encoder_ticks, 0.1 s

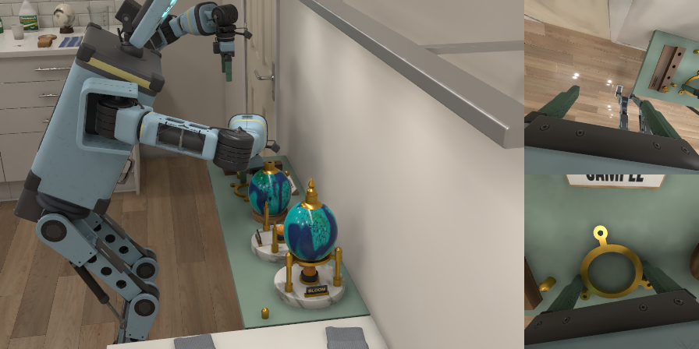R joints 106 29 -95 106 78 -83 65, 450 -92 812, -1 0 -100, 24 -97 0, 101. L joints 140 63 -90 112 -72 105 -128, 435 319 1078, 0 0 -100, 0 -100 0, 110. Torso joints 398. Base. Camera 176 -1940 1694, 15 90 -41, 99 -17 -1
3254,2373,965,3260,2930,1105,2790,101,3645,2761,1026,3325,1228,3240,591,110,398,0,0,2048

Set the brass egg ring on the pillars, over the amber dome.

3264,2380,973,3273,2941,1094,2794,91,3646,2761,1026,3326,1228,3240,592,110,398,0,0,2048
